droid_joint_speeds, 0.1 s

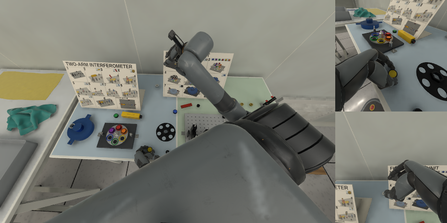R joints 4 38 -4 137 17 -84 88, 545 -267 320, 45 46 -77, 71 -71 -1, 19, tips 17 22 123, 26 71 125, 6 44 75, -13 40 66. L joints -3 38 -87 115 -49 -77 153, 267 3 14, 33 -52 -79, -76 -64 10, 13, tips 17 -24 124, 25 -64 125, 6 -44 72, -13 -40 64. Torso joints 795. Base. Head -28 60. Camera 108 -32 672, 44 -23 -87, -47 -88 0

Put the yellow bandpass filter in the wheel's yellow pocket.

[-0.01, 0.00, 0.00, 0.00, 0.00, 0.00, 0.00, 0.80, 0.000, 0.000, 0.000, 0.000, 0.000, 0.000, 0.000, 0.000, 0.000, 0.000, 0.000, 0.000, 0.01, 0.07, -0.01, 0.31, 0.05, -0.19, -0.14, 1.00, 0.000, 0.000, 0.000, 0.000, 0.000, 0.000, 0.000, 0.000, 0.000, 0.000, 0.000, 0.000, 0.001, 0.000, 0.000, 0.00, 0.00, 0.00]
